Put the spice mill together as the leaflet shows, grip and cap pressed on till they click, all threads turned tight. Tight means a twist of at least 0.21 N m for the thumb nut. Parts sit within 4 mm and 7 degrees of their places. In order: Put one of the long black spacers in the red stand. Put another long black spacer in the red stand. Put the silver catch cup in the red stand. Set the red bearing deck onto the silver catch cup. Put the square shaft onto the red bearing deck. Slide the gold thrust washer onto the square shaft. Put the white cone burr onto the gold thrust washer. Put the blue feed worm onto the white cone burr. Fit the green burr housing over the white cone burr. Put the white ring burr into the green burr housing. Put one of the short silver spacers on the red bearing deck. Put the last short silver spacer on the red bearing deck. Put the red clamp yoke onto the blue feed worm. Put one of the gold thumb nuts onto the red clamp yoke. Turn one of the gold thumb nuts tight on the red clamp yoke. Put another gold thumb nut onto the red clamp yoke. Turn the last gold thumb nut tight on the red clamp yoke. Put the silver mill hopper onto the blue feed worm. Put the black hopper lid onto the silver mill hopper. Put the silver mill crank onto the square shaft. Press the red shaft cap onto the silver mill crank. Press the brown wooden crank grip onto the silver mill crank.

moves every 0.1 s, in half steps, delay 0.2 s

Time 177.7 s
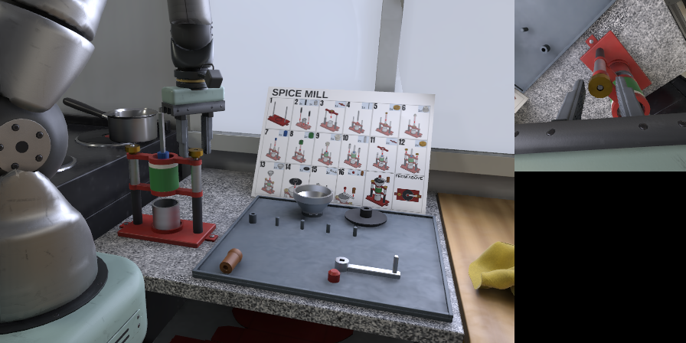C518 R472560460500600500434500425038e474445390

R500500500500394500500
R500500500502394500500
R500500500502394500500
R500500498500394500500e545522491
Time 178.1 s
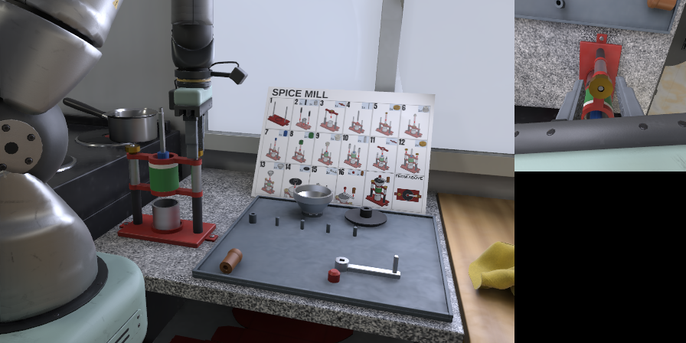C518 R472560460500600500499500400038e480447389

R500500500500394500500
R502500500500412500500
R500500500502454500500
R498500500502488500500
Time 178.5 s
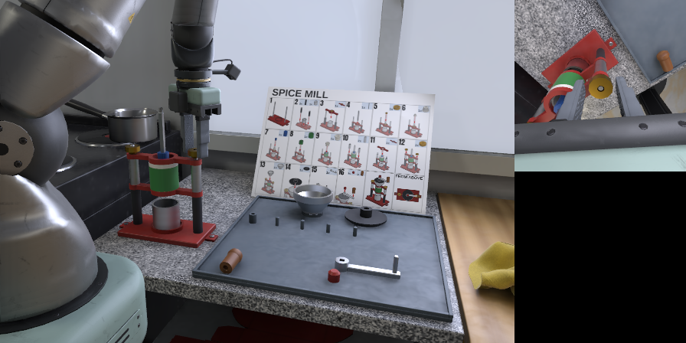C518 R472560460500600500573500432038e489451387

hold
R500500500
R500500500500500500462
R500500500
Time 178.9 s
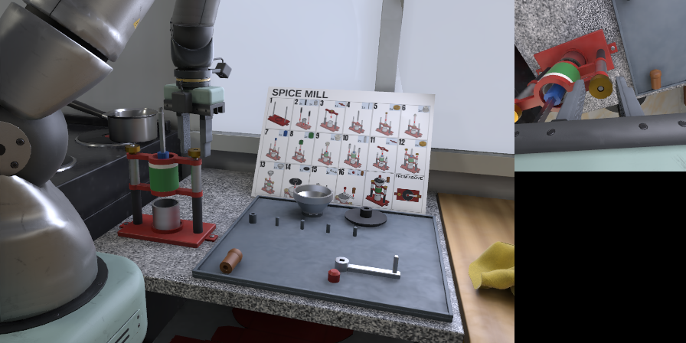C518 R472560460500600501586500448038e491453386

hold
hold
R500500500498518500500
R500500500498560500500
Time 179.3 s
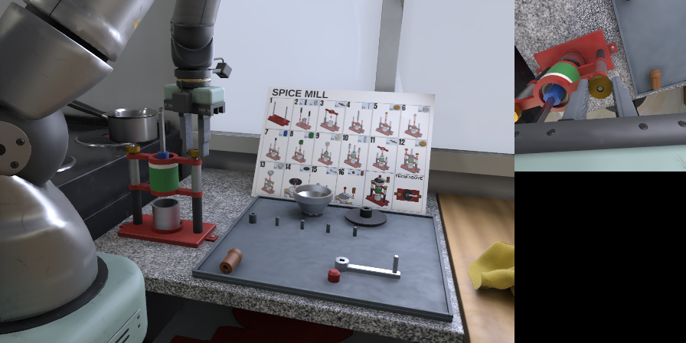C518 R472560460500600500586500448028e491453386

R498500500500592500500
R498500500500604500500
R498502500500606500500
R498502500500606500500
